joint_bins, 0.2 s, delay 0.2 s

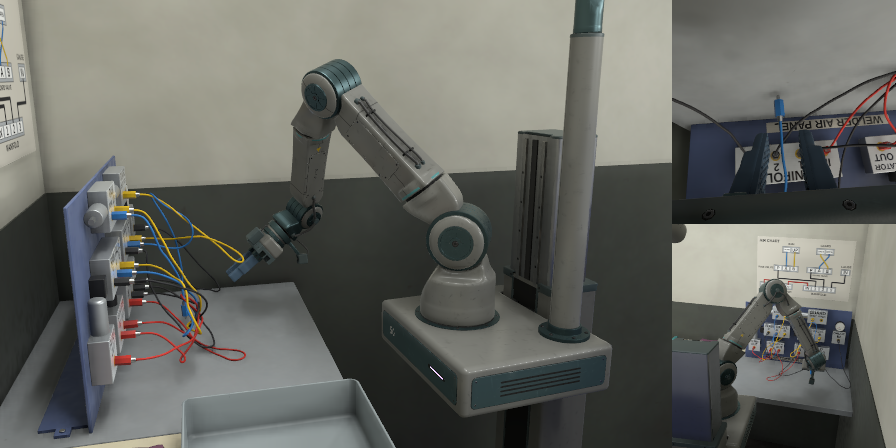R joints 36 39 -30 121 101 62 37, 443 -369 105, 79 3 -61, -2 100 2, 26. Torso joints 520. Base. Camera 648 1034 555, -30 -92 -23, -95 31 -1

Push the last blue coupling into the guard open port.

128 128 129 128 131 128 127 59 128 128 128 128
